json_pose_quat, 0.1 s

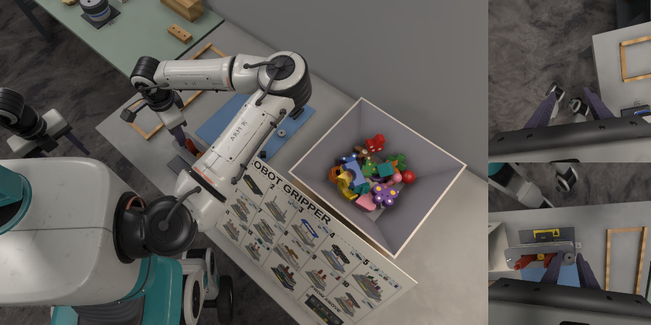R 376 -159 121, 0 0 -100, 83 56 0, 34. L 319 140 119, 0 0 -100, 67 -74 0, 70. Base. Camera -83 -388 900, 42 5 -90, -2 -100 -7
{"right": {"position": [0.376, -0.159, 0.121], "rotation": [0.003, -0.472, -0.882, -0.001], "gripper": 0.034}, "left": {"position": [0.319, 0.140, 0.119], "rotation": [0.001, -0.934, -0.358, 0.001], "gripper": 0.070}, "base": [0.000, 0.000, 0.000]}

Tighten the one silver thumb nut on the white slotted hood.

{"right": {"rotation": [0.003, -0.249, -0.969, 0.000]}}
